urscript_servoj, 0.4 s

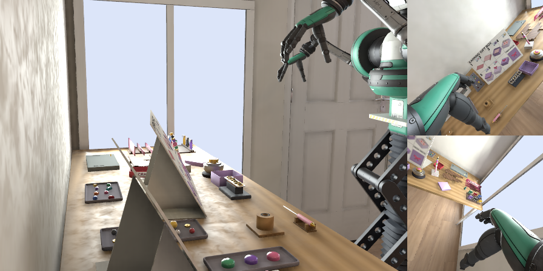R joints -55 54 91 110 88 -85 -12, 259 -592 375, 0 0 -100, 99 -10 0, 96, tips 15 -12 123, 21 106 124, 4 106 125, -13 107 122, -28 104 102. L joints 55 59 -18 123 65 -106 38, 434 275 439, 0 0 -100, -100 0 0, 96, tips 15 12 123, 21 -106 124, 4 -106 125, -13 -107 122, -28 -104 102. Torso joints 340. Base. Camera 729 1336 391, -2 -99 -15, -100 2 1
servoj([-0.9686, 0.9376, 1.5807, 1.9156, 1.5365, -1.4822, -0.2048]) # right
rq_move(0) # right
set_thumb([0.015, -0.012, 0.123]) # right
set_index([0.021, 0.106, 0.124]) # right
set_middle([0.004, 0.106, 0.125]) # right
set_ring([-0.013, 0.107, 0.122]) # right
set_little([-0.028, 0.104, 0.102]) # right
servoj([0.9646, 1.0250, -0.3057, 2.1437, 1.1281, -1.8585, 0.6673]) # left
rq_move(0) # left
set_thumb([0.015, 0.012, 0.123]) # left
set_index([0.021, -0.106, 0.124]) # left
set_middle([0.004, -0.106, 0.125]) # left
set_ring([-0.013, -0.107, 0.122]) # left
set_little([-0.028, -0.104, 0.102]) # left
set_torso([0.340])
set_base([0.000, 0.000, 0.0000])

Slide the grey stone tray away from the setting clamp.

servoj([-0.9682, 0.9375, 1.5797, 1.9121, 1.5370, -1.4811, -0.2077]) # right
servoj([0.9683, 1.0226, -0.3083, 2.1455, 1.1270, -1.8617, 0.6700]) # left
set_base([-0.001, -0.018, 0.0494])
